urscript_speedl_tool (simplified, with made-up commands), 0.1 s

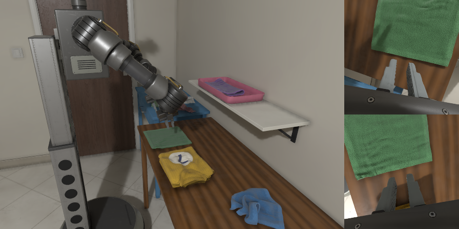R -6 550 1168, 18 94 28, 91 -26 32, 20. L -87 549 1410, 32 94 -12, -91 27 -30, 20. Base. Camera 699, 0 38 93, 100 -1 0

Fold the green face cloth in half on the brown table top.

right: speedl(in_tool([0.001, 0.013, 0.001, 0.01, -0.01, 0.06]), a=5)
right: rq_move(209)
left: speedl(in_tool([0.002, -0.016, 0.000, -0.02, -0.05, 0.01]), a=5)
left: rq_move(209)
set_base([0.000, 0.000, 0.00])
